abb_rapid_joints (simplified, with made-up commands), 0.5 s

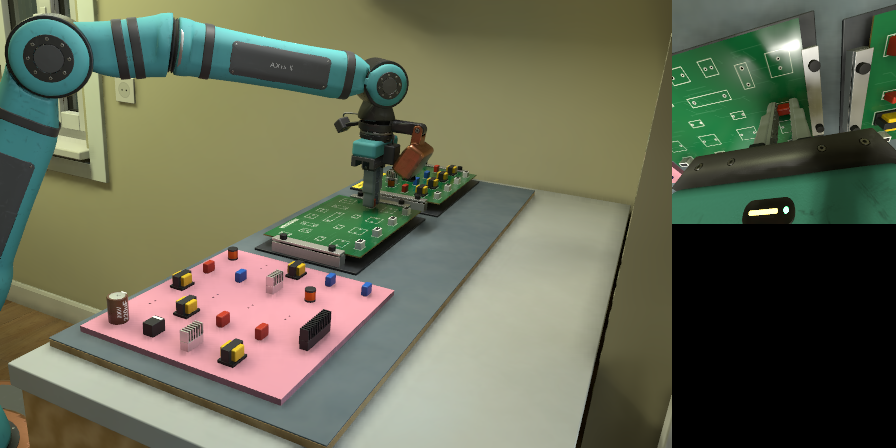R joints -36 17 81 0 82 45, 683 457 53, 0 0 -100, 15 99 0, 17. Camera 975 -674 409, -29 90 -33, 95 32 5
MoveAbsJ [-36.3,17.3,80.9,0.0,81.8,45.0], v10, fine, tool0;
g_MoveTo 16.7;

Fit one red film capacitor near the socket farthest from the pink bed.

g_MoveTo 27.7;
